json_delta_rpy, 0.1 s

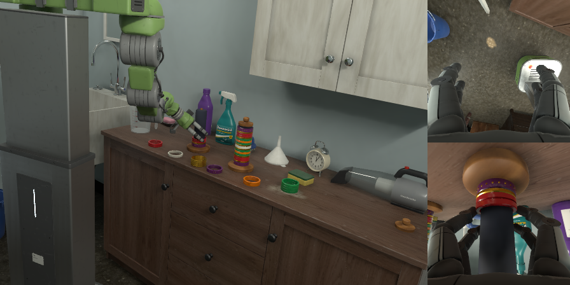R 706 -153 78, 54 -54 -64, 71 71 0, 66, tips 18 -44 147, 18 38 147, -18 33 146, -18 -32 146. L 364 478 59, 0 0 -100, 0 -100 0, 126, tips 18 74 147, 18 -74 147, -18 -74 147, -18 74 147. Base. Camera -987 -876 646, 89 34 -31, 39 -92 9

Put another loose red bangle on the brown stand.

{"right": {"position": {"x": -0.5, "y": 0.4, "z": 0.3}, "grip": 0.54, "ring": {"ring_x": 0.0, "ring_y": -1.2, "ring_z": 0.0}}}
